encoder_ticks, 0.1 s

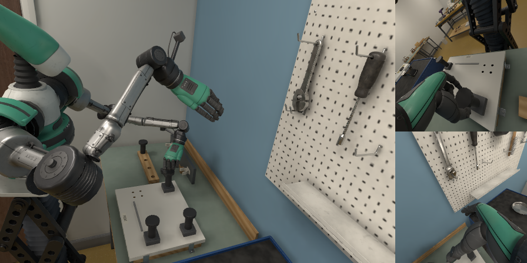R joints 95 46 -57 104 -114 85 -73, 535 -108 575, 34 66 -67, 82 -56 -13, 96, tips 15 -12 123, 21 106 124, 4 106 125, -13 107 122, -28 104 102. L joints 45 30 -37 64 82 -99 -100, 473 198 112, 1 -2 -100, 48 88 -1, 31, tips 15 -15 124, 15 -77 125, 7 -45 63, -10 -43 56, -22 -42 51. Torso joints 449. Base. Camera 384 -870 852, 17 88 -44, 98 -13 11
3123,2567,1400,3232,756,3020,1217,96,15,-12,123,21,106,124,4,106,125,-13,107,122,-28,104,102,2556,2384,1621,2772,2983,918,906,31,15,-15,124,15,-77,125,7,-45,63,-10,-43,56,-22,-42,51,449,0,0,2048

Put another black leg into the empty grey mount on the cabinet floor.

3123,2567,1400,3232,756,3020,1217,96,15,-12,123,21,106,124,4,106,125,-13,107,122,-28,104,102,2650,2317,1526,2642,2941,798,635,16,16,-36,120,17,-57,121,7,-45,64,-10,-42,56,-21,-41,51,449,0,0,2048
